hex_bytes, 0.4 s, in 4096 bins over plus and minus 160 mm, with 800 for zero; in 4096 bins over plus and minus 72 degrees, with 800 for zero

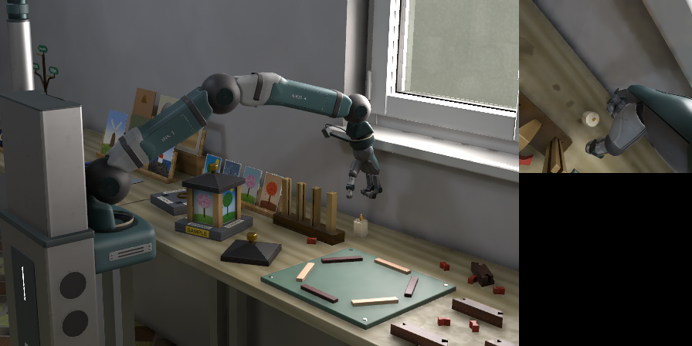R 266 603 1968, -23 90 -38, 67 42 61, 47, tips 15 7 124, 23 68 97, 5 70 104. Base. Camera 710, 0 26 96, 100 -1 0

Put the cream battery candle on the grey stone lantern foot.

8028D1924800800800814800800800800800800800800800800800800
